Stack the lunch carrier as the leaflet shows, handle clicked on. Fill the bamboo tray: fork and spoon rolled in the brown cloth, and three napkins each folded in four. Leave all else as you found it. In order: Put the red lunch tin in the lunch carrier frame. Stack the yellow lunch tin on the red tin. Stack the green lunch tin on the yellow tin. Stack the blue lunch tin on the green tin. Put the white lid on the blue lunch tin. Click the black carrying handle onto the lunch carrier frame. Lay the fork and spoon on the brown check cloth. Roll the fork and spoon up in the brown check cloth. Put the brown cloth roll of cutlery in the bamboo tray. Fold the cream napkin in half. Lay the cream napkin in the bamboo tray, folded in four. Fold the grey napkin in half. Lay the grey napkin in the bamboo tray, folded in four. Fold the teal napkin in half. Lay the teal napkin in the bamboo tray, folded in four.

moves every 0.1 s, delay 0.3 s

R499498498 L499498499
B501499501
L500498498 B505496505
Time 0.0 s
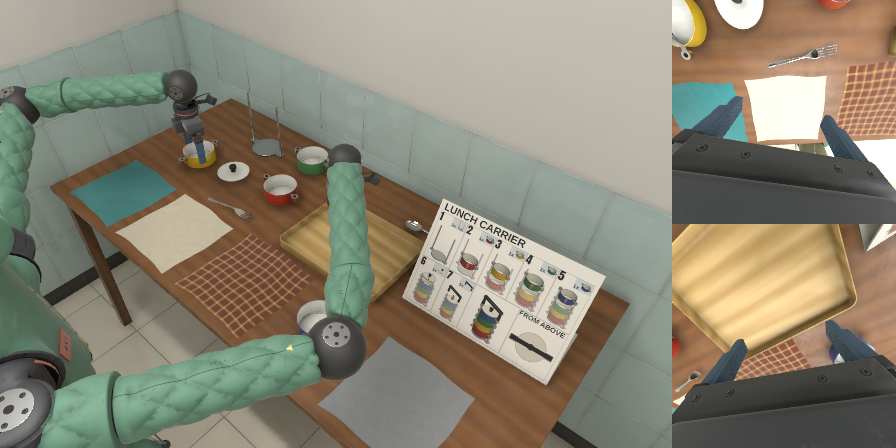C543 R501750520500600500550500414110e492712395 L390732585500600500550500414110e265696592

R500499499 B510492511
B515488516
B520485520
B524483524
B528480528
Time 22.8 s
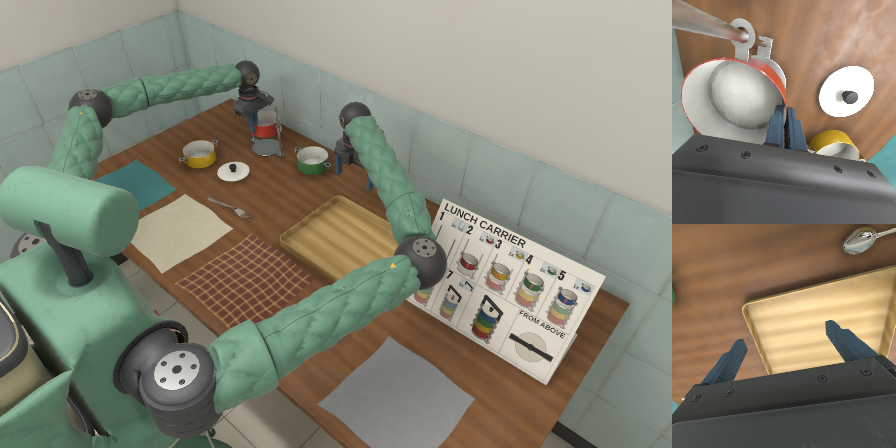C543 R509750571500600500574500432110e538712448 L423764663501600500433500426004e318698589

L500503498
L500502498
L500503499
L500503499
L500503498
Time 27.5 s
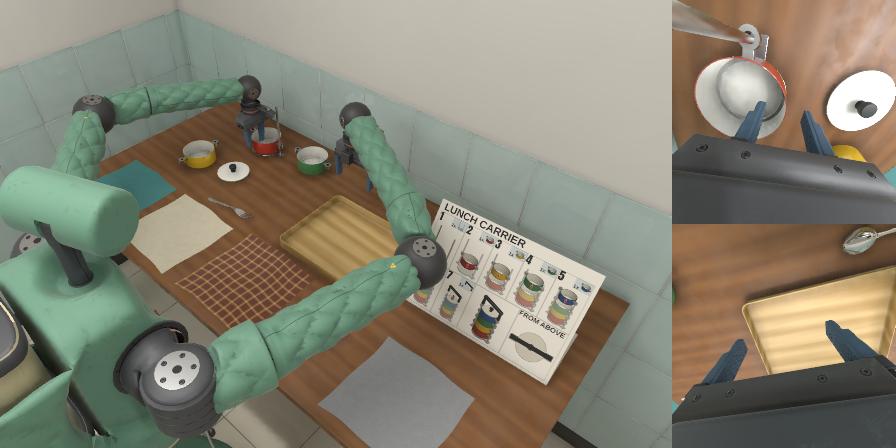C543 R509750571500600500574500432110e538712448 L422774662501600499433500426050e318701590

L479490477500499500500
L480495480500495500500
L485497488500491500500
L489498493500488500500
L492499496499487500500
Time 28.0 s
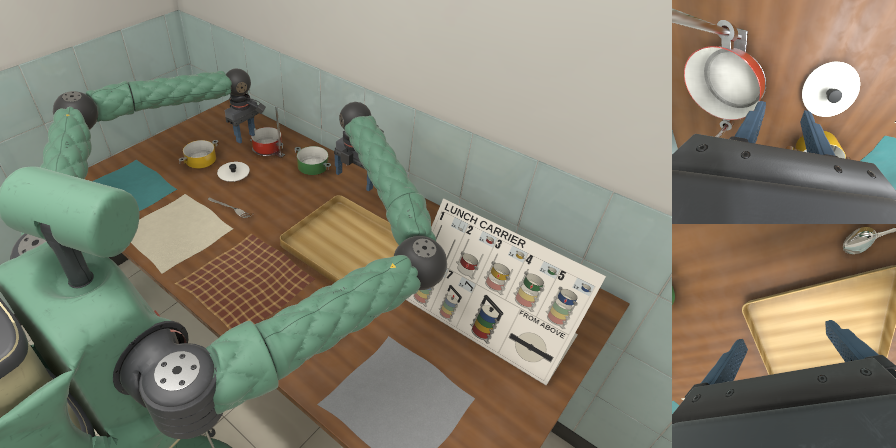C543 R509750571500600500574500432110e538712448 L414766653501600500435501424050e305698587

L492499497499487500500
L491499498500487500500
L491499498500486500500e503500501
L492498497500486500500
L492498497500487500500
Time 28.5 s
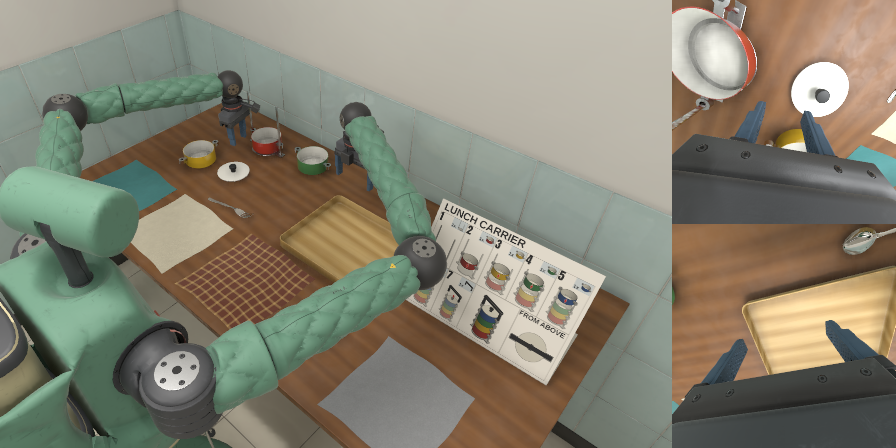C543 R509751571500600500574500432110e538712448 L409767652501600500453500412050e300699586

L491499497500487500500
L491499498500486500500
L492499498500487500500
L492499497500487500500
L492499497500486501500
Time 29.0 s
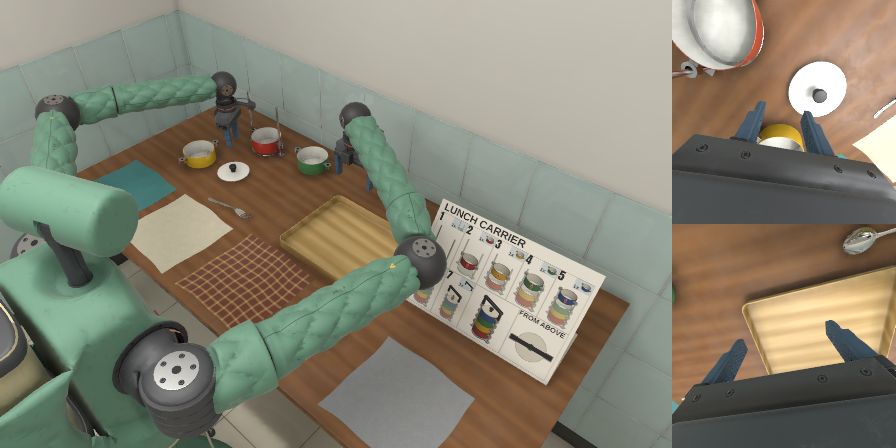C543 R509750571500600500574500432110e538712448 L404767651501600500480500402050e295699584

L491499498500486501500e504499501
L492499498500487500500
L492498498500487500500
L491499497500487500500
L491499497500487500500
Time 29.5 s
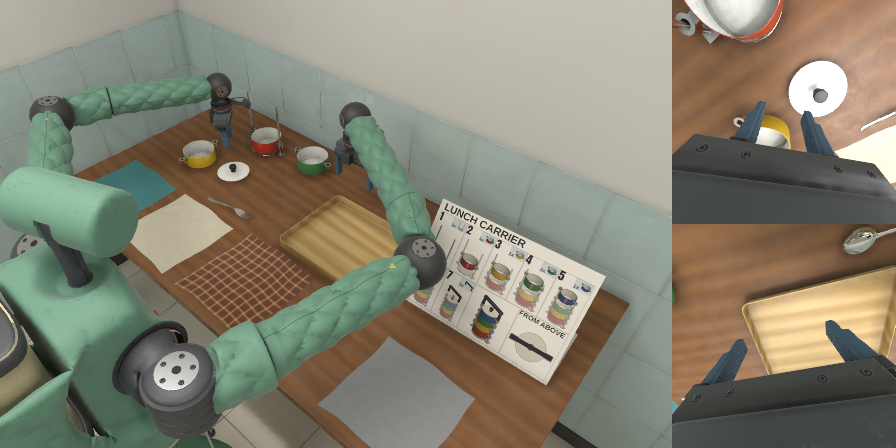C543 R509750571500600500574500432110e538712448 L399768651501600500505500400050e291699583

L492499498500487500500
L492499498500487500500
L492499497500486500500
L492498497500487500500
L492498497500487500500e503498501
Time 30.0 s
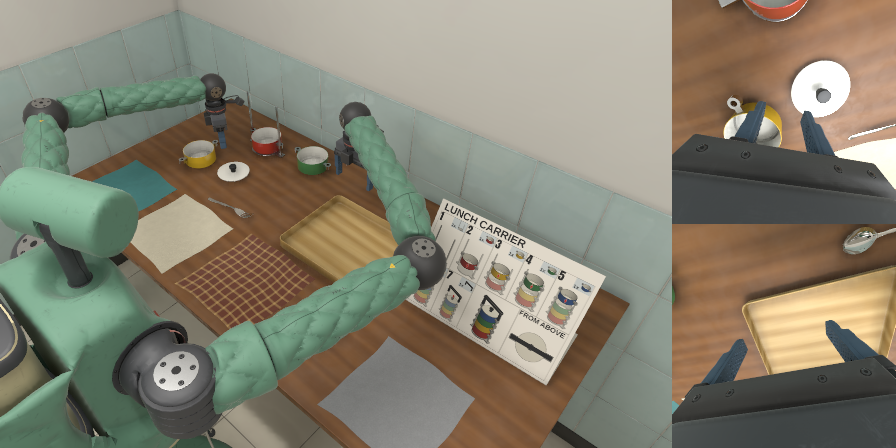C543 R509750571500600500574500432110e538712448 L395768650501600500528500404050e288700582

L491499498500486500500
L491498498500487500500
L491499498500487500500
L492499498500487500500
L492499497500487500500
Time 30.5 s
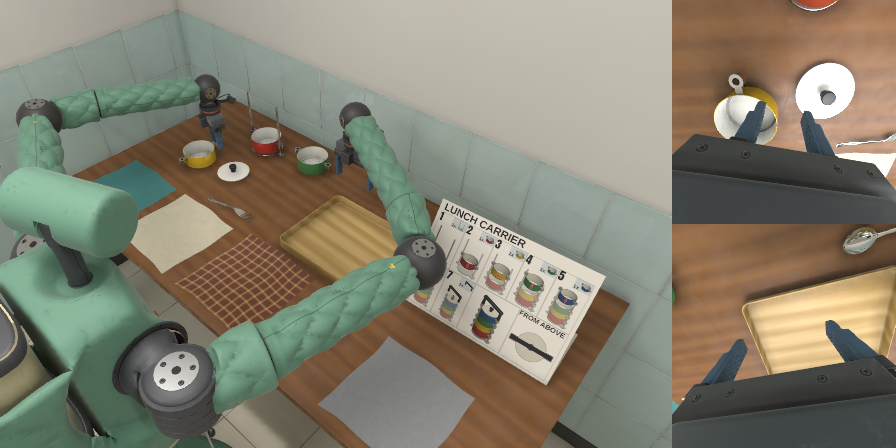C543 R509750571500600500574500432110e538712448 L391768649501600500552500415050e284700580

L492499496500487500500
L491502494500490500500
L490505491500494500500
L491507490
L492506491
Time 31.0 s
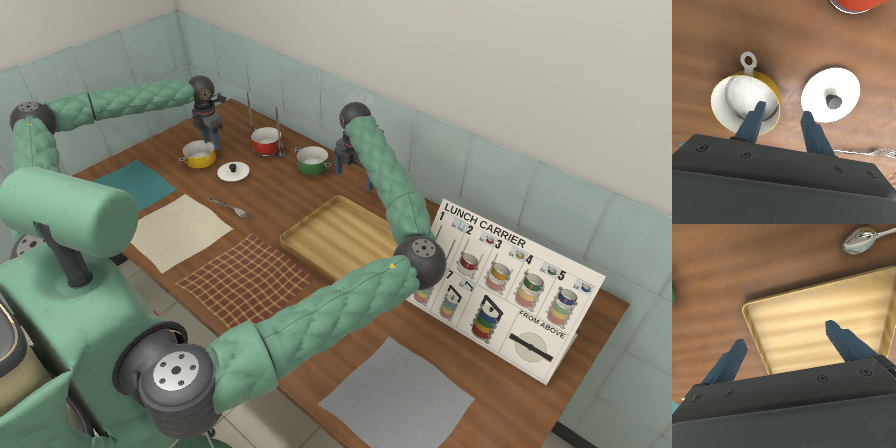C543 R509750571500600500574500432110e538712448 L385770648501600500572500431050e279702578

L496503494
hold
L500498498
hold
hold
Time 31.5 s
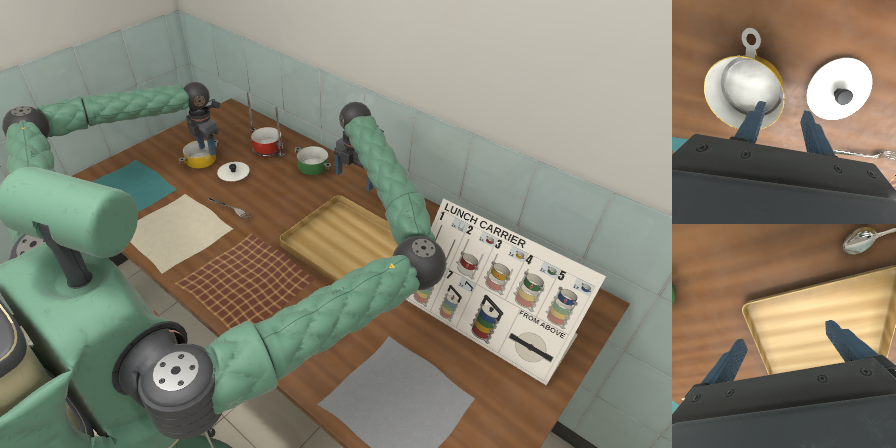C543 R509750571500600500574500432110e538712448 L382773645501600500574500432050e275703577

hold
L500499499
L500501499
L500502499
L500503499
L500504499
L500504499
L500503498e510499505
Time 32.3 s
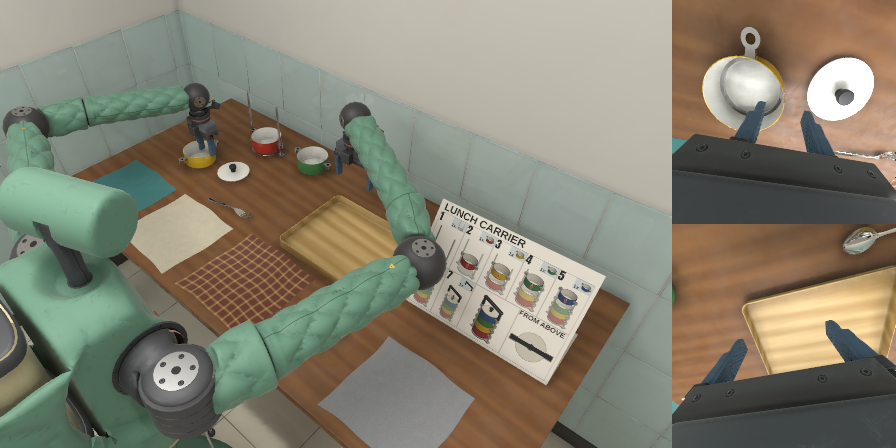C543 R509750571500600500574500432110e538712448 L382774645501600500574500432050e275704577

L500503498e510499505
L500503499e510500505
R500499498 L499504499500500501500
L500503499
L500504499
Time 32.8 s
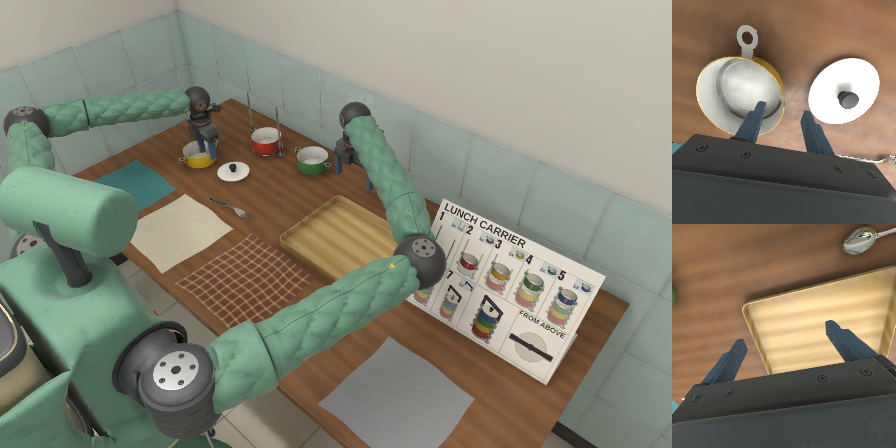C543 R509750571500600500574500432110e538712448 L382777645501600500574500432050e276704577

L500504499
L499503498
L500503498
L500503499
L500503499
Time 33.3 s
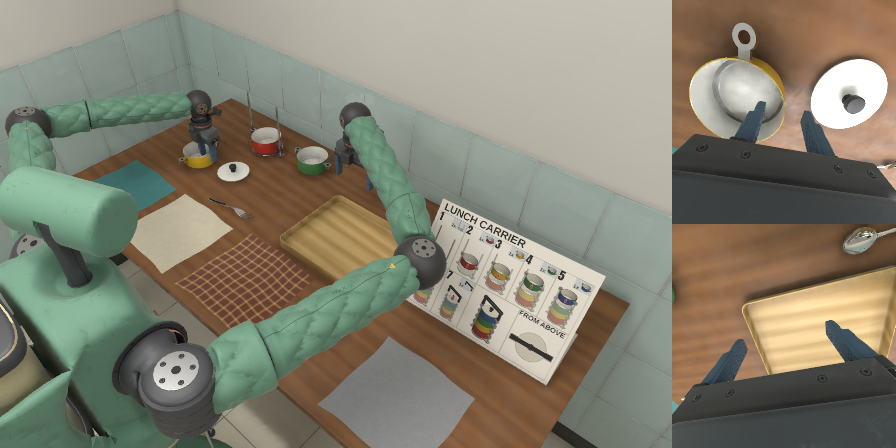C543 R509750571500600500574500432110e538712448 L382781645500600500574500432050e276704577

L500503499
hold
hold
L499498498500500500460
L499498498500500500460
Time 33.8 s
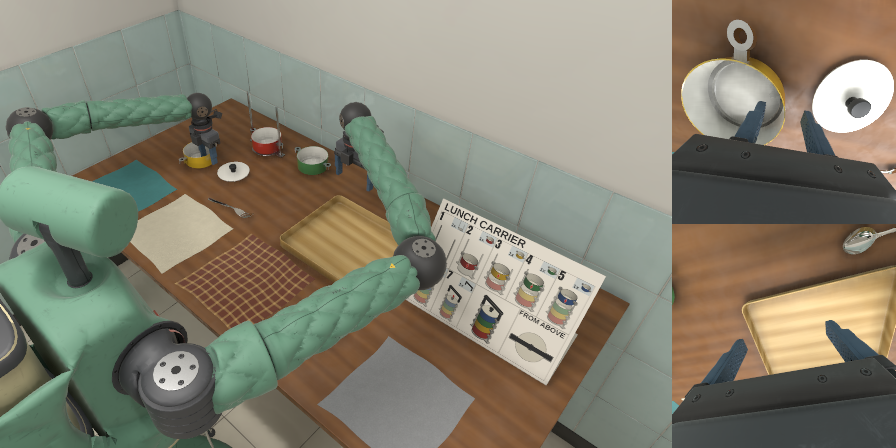C543 R509750571500600500574500432110e538712448 L382783645500600500574500432050e277705578

L500498499500500500460
L500498499500500500460
L500498499500500500473
hold
L500498498
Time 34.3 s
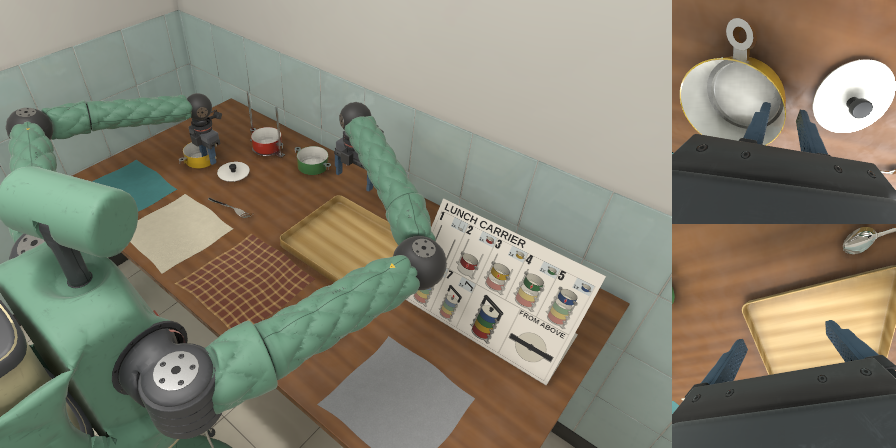C543 R509750571500600500574500432110e538712448 L382783645500600500574500432016e276705578

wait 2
L500497499
L500492499
L500485499
L500478498
L500472498
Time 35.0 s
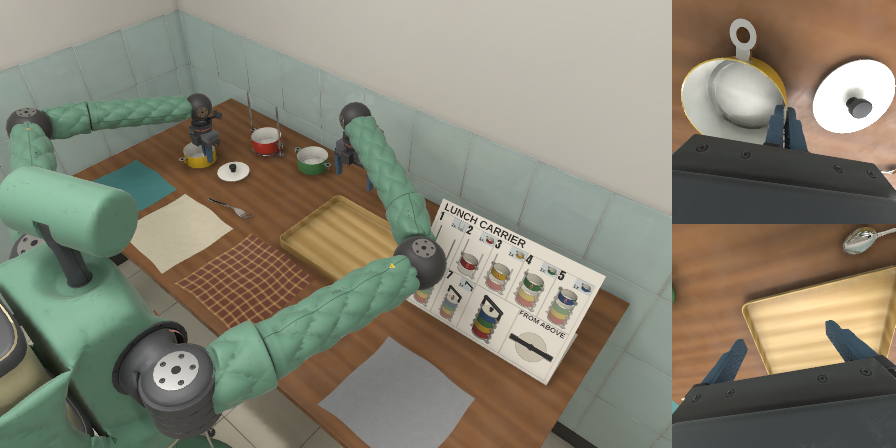C543 R509750571500600500574500432110e538712448 L382783645500600500574500432004e276705578

L501467499e508491503
L502467499501502500500e508490503
L504471499501506501500
L505477499500511501500
L506483499500513500500
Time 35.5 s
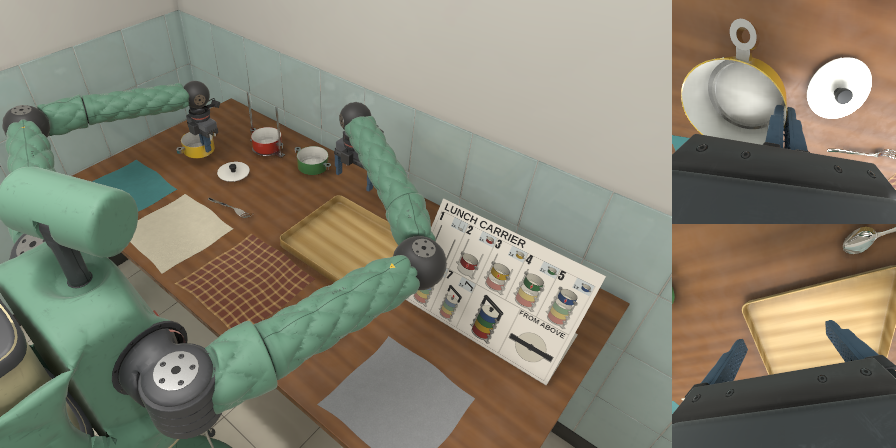C543 R509750571500600500574500432110e538712448 L382769645500600500573500431004e275702577

L507486498500513500500
L507485498500514500500
L507485498500514500500
L508486498501513500500
L508487499501513500500
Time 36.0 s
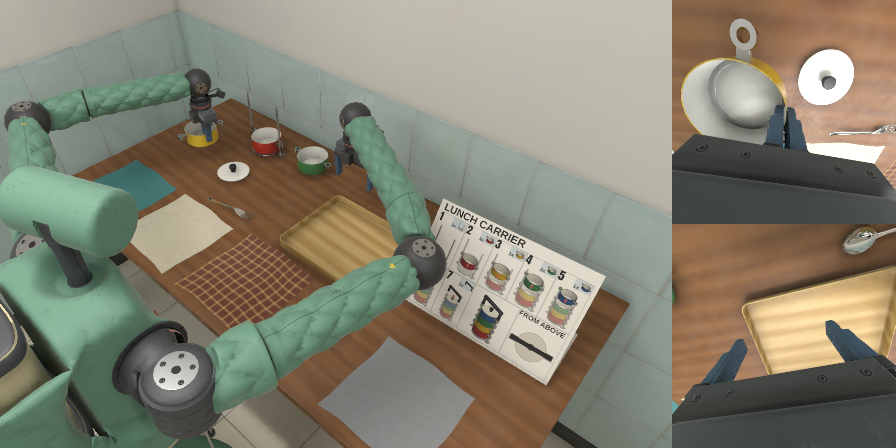C543 R509751571500600500574500432110e538712448 L386760645500600500555500416004e278699578

L508486499500513500500e515494506
L507486498500513500500e515494506
L507486498501514500500e513496505
L507486499501514500500e514495505
L507485499500513500500
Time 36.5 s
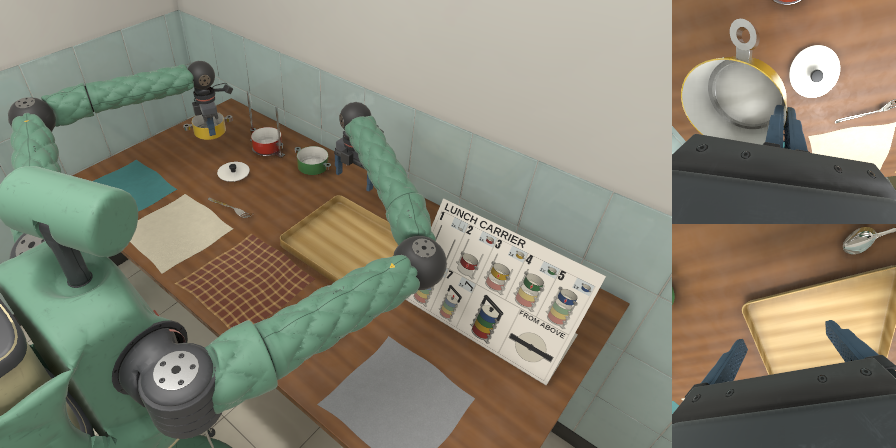C543 R509750571500600500574500432110e538712448 L390753645500600500532500405004e281697579

L507485498500513500500
L507487498500513501500
L507487498501513501500
L508486498501513500500
L507486499500513499500
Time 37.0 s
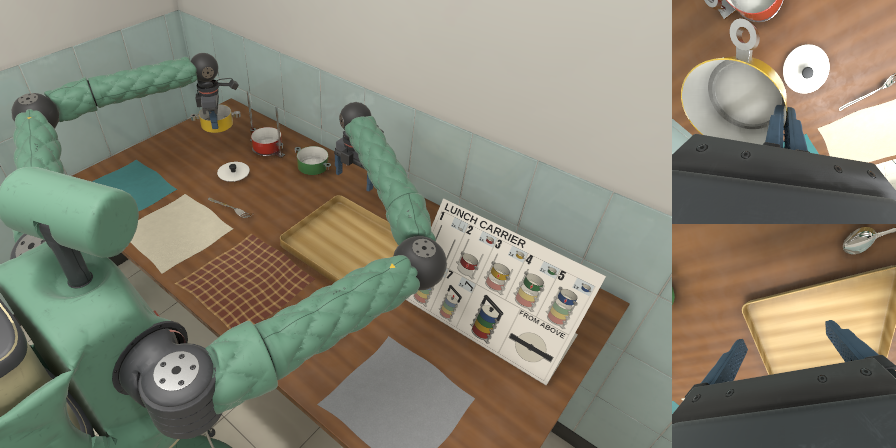C543 R509750571500600500574500432110e538712448 L394747645500600500506500400004e284694580

L507486499500514500500
L507487498501514500500
L508486498501513500500e516493505
L507486499500513500500
L507485498500513500500
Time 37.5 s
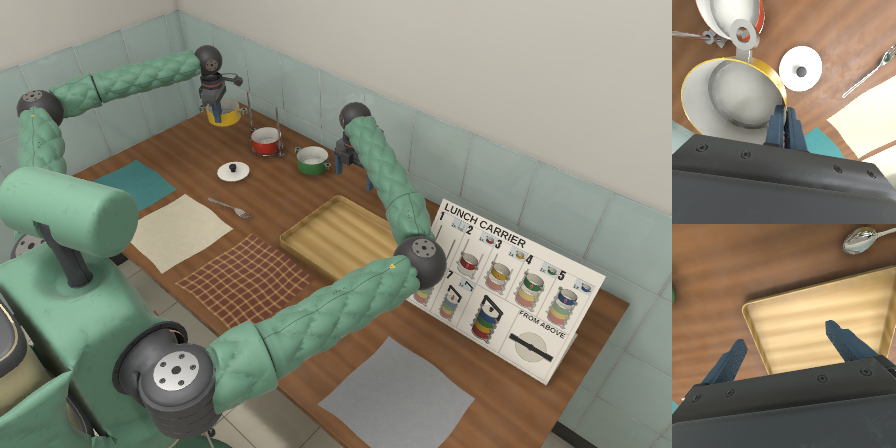C543 R509750571500600500574500432110e538712448 L398741645500600500480500402004e288693581

L508486498500513500500
L508486498501513500500
L507486498501514500500
L507486499500514500500
L508487499500513500500
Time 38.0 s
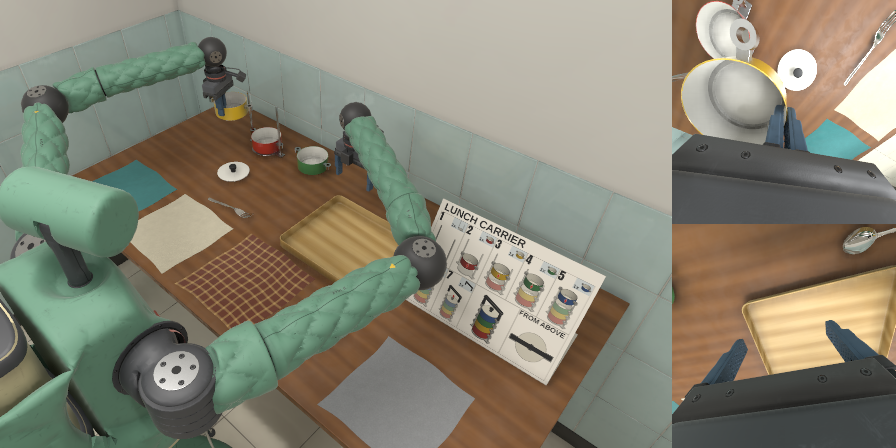C543 R509750571500600500574500432110e538712448 L402735645500600500458500409004e291690582

L510489501501513500500
L511491505501512500500e522495506
L514495511500508500500e528495507
L519498516e534496508
L522502521
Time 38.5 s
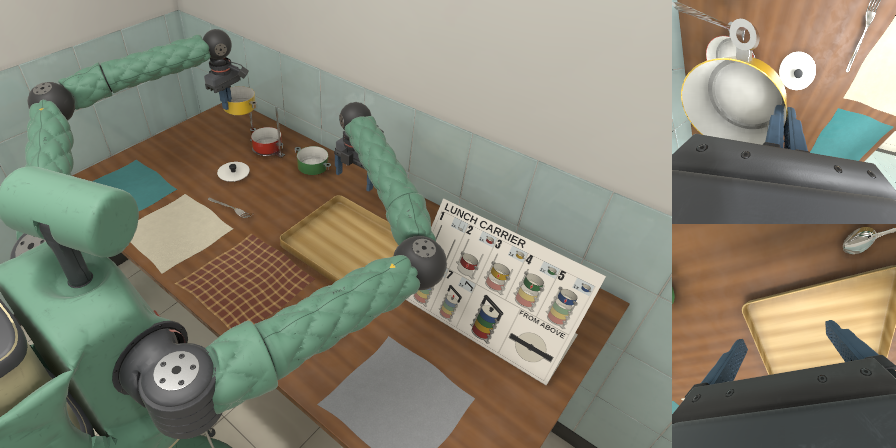C543 R509750571500600500574500432110e538712448 L407729646500600500435500424004e297687583

L524503524
L522505522
L518506517
L511506511
L506507507e522504504
